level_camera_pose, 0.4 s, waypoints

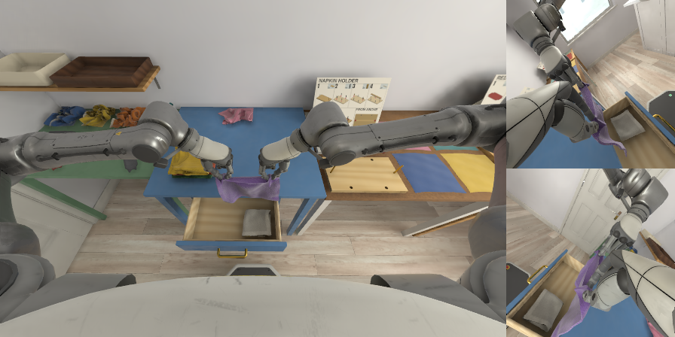R 56 457 298, -3 100 -1, -100 -3 1, 0, tips 17 42 133, 18 62 134, 7 48 68, -11 47 60. L -98 456 299, 3 100 0, -100 3 0, 0, tips 17 -43 133, 17 -63 135, 7 -48 68, -11 -47 60. Base. Head 0 54. Camera 1500, 0 81 58, 100 0 0
R514614325497600499400497501000t500500500i500500500m500500500r500500500 L475614325503600500400503500000t500500500i500500500m500500500r500500500 B500500500 E500500

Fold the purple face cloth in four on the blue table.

R513624324496600499400496499000t501512495i502486495 L474624324503600500400503500000t501488495i503515494m500500501
